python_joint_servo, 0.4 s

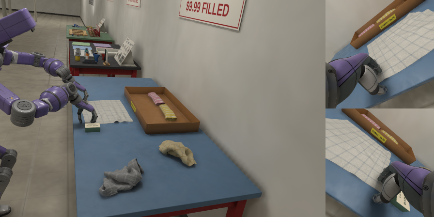R joints 92 44 -65 106 41 -76 53, 582 -148 17, -2 -1 -100, 100 7 -2, 45, tips 15 17 125, 21 77 125, 4 77 125, -13 77 122. L joints 104 52 -82 112 43 -73 69, 558 177 17, -2 0 -100, -100 -7 2, 44, tips 15 -17 124, 21 -76 126, 4 -77 125, -13 -77 122. Torso joints 331. Base. Camera 480 -1549 694, 35 86 -37, 94 -32 12
right.servo_j([1.608, 0.764, -1.126, 1.847, 0.719, -1.332, 0.923])
right.gripper.move(0.045)
right.move_thumb(0.015, 0.017, 0.125)
right.move_index(0.021, 0.077, 0.125)
right.move_middle(0.004, 0.077, 0.125)
right.move_ring(-0.013, 0.077, 0.122)
left.servo_j([1.813, 0.905, -1.423, 1.961, 0.756, -1.282, 1.212])
left.gripper.move(0.044)
left.move_thumb(0.015, -0.017, 0.124)
left.move_index(0.021, -0.076, 0.126)
left.move_middle(0.004, -0.077, 0.125)
left.move_ring(-0.013, -0.077, 0.122)
torso.move(0.331)
base.move(0.000, 0.000, 0.000)

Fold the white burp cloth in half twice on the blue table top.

right.servo_j([1.601, 0.767, -1.127, 1.850, 0.714, -1.328, 0.925])
left.servo_j([1.808, 0.904, -1.425, 1.959, 0.751, -1.279, 1.214])
left.gripper.move(0.045)
left.move_thumb(0.015, -0.018, 0.124)
left.move_index(0.021, -0.077, 0.125)
left.move_ring(-0.013, -0.076, 0.122)
